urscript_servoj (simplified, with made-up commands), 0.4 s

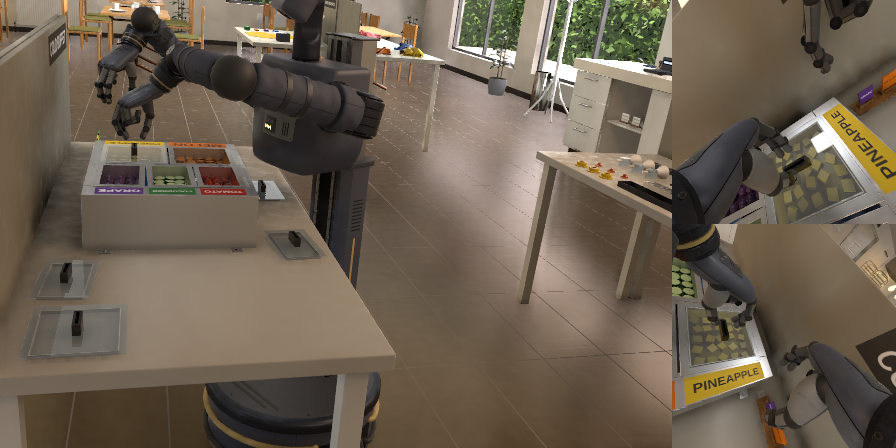R joints 117 99 -84 130 97 -82 18, 370 -370 219, 0 0 -100, 97 26 0, 68, tips 15 5 125, 24 88 125, 6 88 125, -10 40 66, -21 39 60. L joints 105 -7 -88 98 66 -80 83, 413 -206 161, 1 -4 -100, -89 45 -3, 24, tips 15 -27 125, 24 -67 126, 6 -66 125, -10 -40 61, -22 -40 55. Torso joints 595. Base. Camera 1207 1330 576, -66 -67 -34, -73 68 9
right: servoj([2.0469, 1.7274, -1.4635, 2.2683, 1.6950, -1.4378, 0.3174])
right: rq_move(75)
right: set_thumb([0.015, 0.005, 0.125])
right: set_index([0.024, 0.088, 0.125])
right: set_middle([0.006, 0.088, 0.125])
right: set_ring([-0.010, 0.040, 0.066])
right: set_little([-0.021, 0.039, 0.060])
left: servoj([1.8261, -0.1173, -1.5428, 1.7142, 1.1579, -1.3883, 1.4453])
left: rq_move(190)
left: set_thumb([0.015, -0.027, 0.125])
left: set_index([0.024, -0.067, 0.126])
left: set_middle([0.006, -0.066, 0.125])
left: set_ring([-0.010, -0.040, 0.061])
left: set_little([-0.022, -0.040, 0.055])
set_torso([0.595])
set_base([0.000, 0.000, 0.0000])

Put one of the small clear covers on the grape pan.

right: rq_move(76)
right: set_index([0.024, 0.089, 0.125])
right: set_middle([0.006, 0.088, 0.126])
right: set_ring([-0.010, 0.040, 0.065])
left: servoj([1.8401, -0.1169, -1.5219, 1.7051, 1.1771, -1.4007, 1.4297])
left: rq_move(188)
left: set_index([0.024, -0.068, 0.126])
left: set_middle([0.006, -0.067, 0.125])
left: set_ring([-0.010, -0.040, 0.065])
left: set_little([-0.021, -0.038, 0.058])
